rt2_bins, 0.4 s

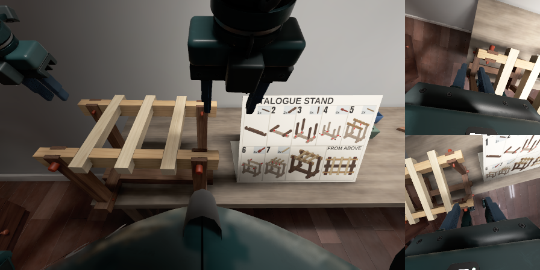R 325 -44 1189, 26 -1 -97, -4 -100 0, 59. L 445 349 1127, 26 -1 -97, 0 -100 1, 26. Base. Head 0 48. Camera 108 0 1357, 67 0 -74, 0 -100 0

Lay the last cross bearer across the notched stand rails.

0 126 121 131 128 128 128 119 128 128 128 128 128 128 193 128 128 128 128 128
